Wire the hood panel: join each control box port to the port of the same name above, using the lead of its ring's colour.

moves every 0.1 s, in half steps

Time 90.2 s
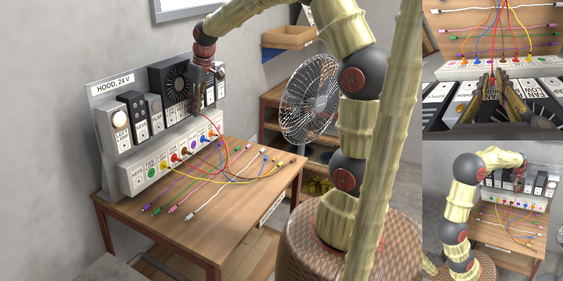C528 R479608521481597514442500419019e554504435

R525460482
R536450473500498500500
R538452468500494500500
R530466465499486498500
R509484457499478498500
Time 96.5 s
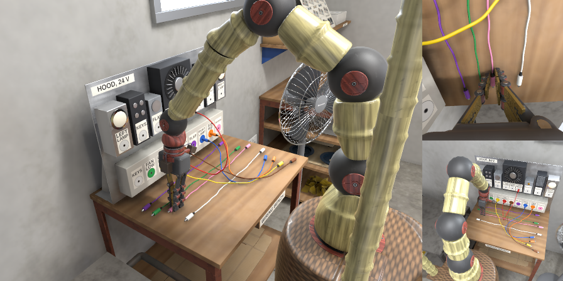C528 R461663455493599490581500442011e529518429

R504460498
R506430489
R509412476
R510400463502502499500
R513398450503506497500
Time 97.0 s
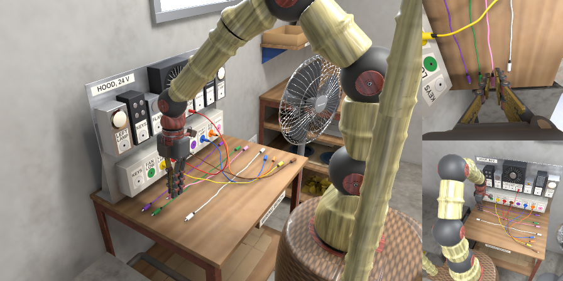C528 R462644449493599492581501441011e539510422

R514396448504510494500
R515398445504510494500
R513398446502510495500
R515398445502510495500
R518396446504510494500
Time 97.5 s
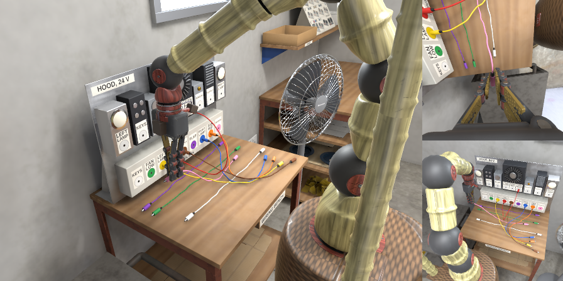C528 R466618435496600497575501434011e556501411

R520396447504512494500
R526396449504512494500
R533398452504510494500
R540398456504510494500
R545400458502512495500
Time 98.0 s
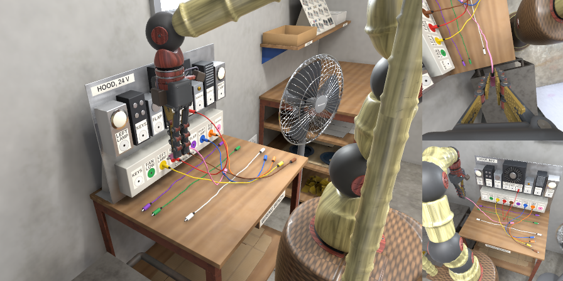C528 R474592422500600502568501426011e572496405

R546406460501510493500
R543412463503510492500
R537420466504508494500
R532426468502508495500
R532434473502508495500
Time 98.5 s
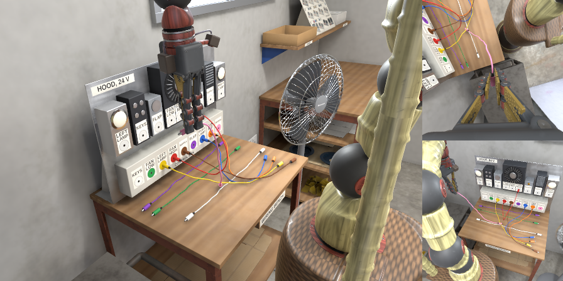C528 R483572413505600505562501421011e584495403

R530440478500508496500
R527446481500506496500
R526454489501506497500
R526462499501508497500
R529470516499512498500
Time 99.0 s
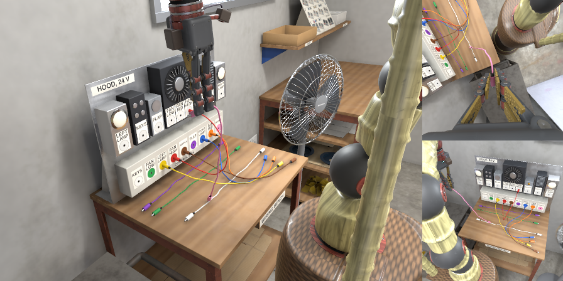C528 R490560410507600505556500417011e589494403

R528488542500514500500
R526506567499518503500
R526522587499520503500
R527530600500522504500
R527534604500522504500
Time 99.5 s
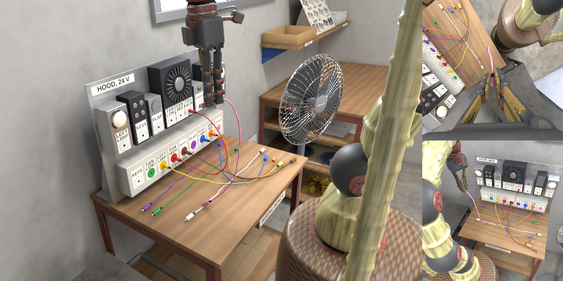C528 R496564431505600501541499409011e592495400

R528534606500522504500
R528534606502522505500
R528536606502524505500
R528536606502524505500
R526536609502522505500
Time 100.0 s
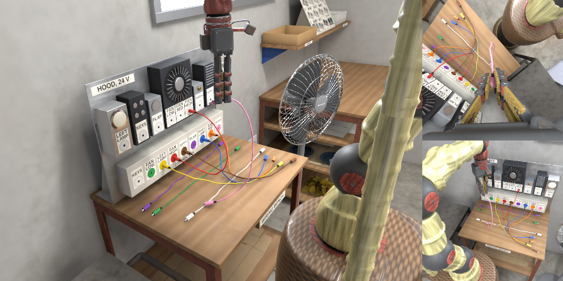C528 R502574458501600499521499402011e587495398

R526534609502522505500
R528536606502522504500
R528536606502524504500
R526536607502524505500
R528536606502522505500
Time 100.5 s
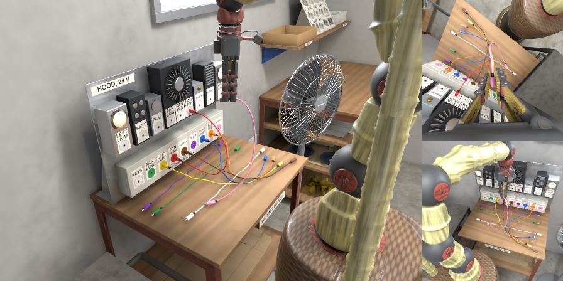C528 R508584486496600499501499400011e577495406

R528538606502522505500
R527542604502524505500
R525548600504524505500
R523558595504524505500
R522566589504524505500
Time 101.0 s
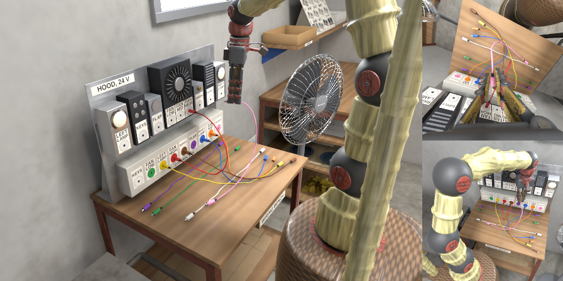C528 R515597512491600500480499402011e569498422

R520572585504522505500
R520574583505522506500
R519576581505524506500
R521574581505524506500
R518574580504524505500
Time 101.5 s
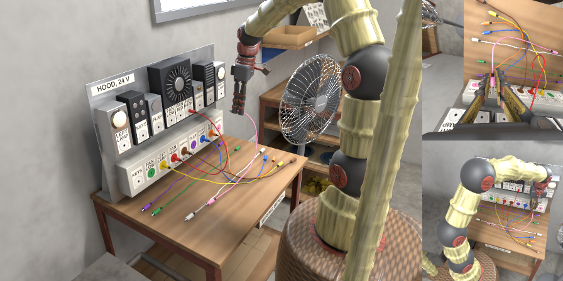C528 R520617534486599505460499408011e565504440

R513576579504524505500
R502578574506524504500
R489578564506522504500
R475582546506518504500
R464582533504514505500
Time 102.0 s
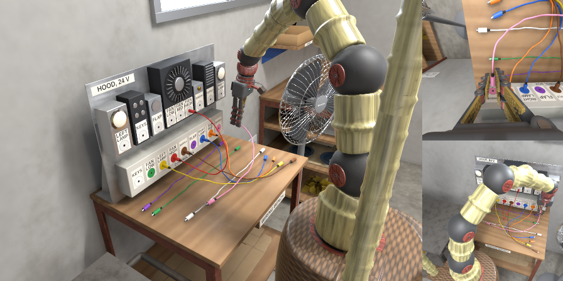C528 R518638551485598510444499417011e560515458

R462568523503508503500
R465546520
R472520515
R480506509
R489498505
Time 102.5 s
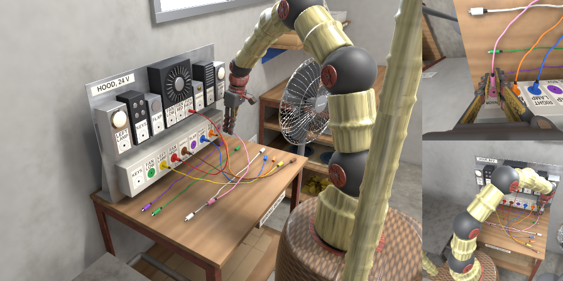C528 R511647556484598511442500419011e555522466

R493498503
R495498502
R496498500
hold
hold
hold
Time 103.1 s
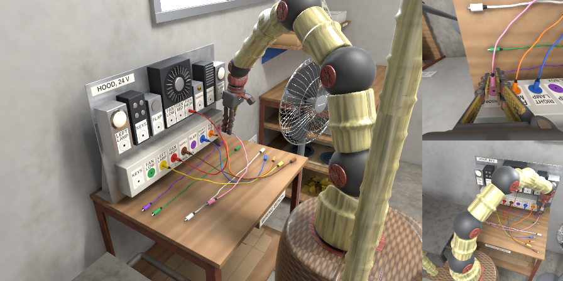C528 R510647557484598511442500419011e554522467

hold
hold
R499496494
hold
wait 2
R496496502
